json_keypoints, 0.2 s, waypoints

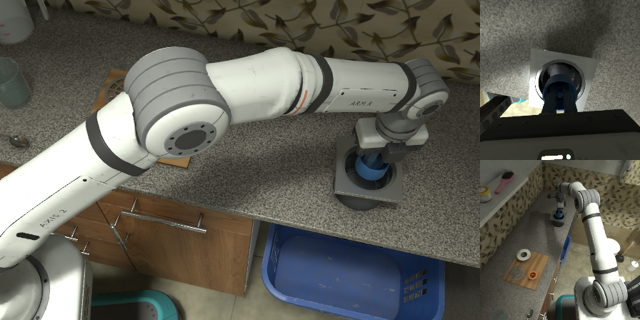R 252 -667 113, 3 0 -100, 0 -100 0, 11. Camera -154 -359 861, 50 -7 -87, -9 -100 2
{"arm": {"points": [247.7, -667.2, 233.4, 251.9, -651.5, 113.5, 251.8, -682.2, 113.4]}}

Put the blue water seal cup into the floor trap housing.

{"arm": {"points": [250.0, -667.0, 215.2, 254.1, -656.6, 95.3, 254.1, -676.8, 95.2]}}
